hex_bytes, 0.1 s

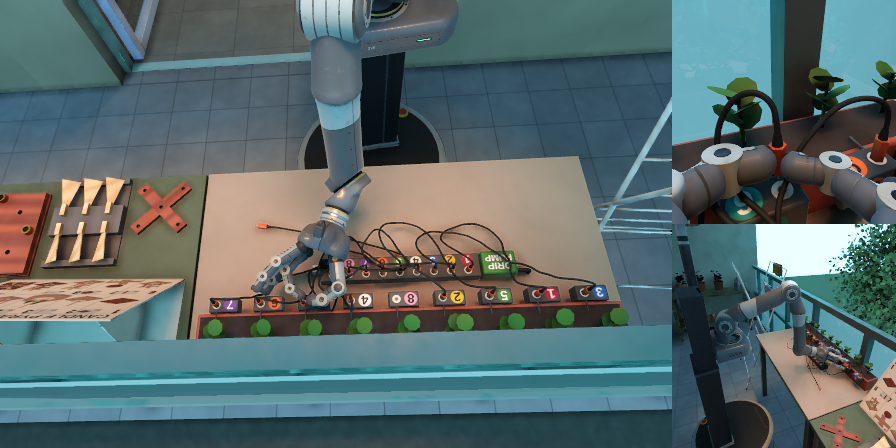R -129 897 235, -36 18 -91, -93 3 37, 3, tips 0 -18 161, 30 94 176, 0 8 159, -30 94 176. Base. Camera 1009, -6 91 41, 100 7 0

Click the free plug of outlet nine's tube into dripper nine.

7F684B7F181D80080CFFF8008177F58008008008007E57ED800800800800800800
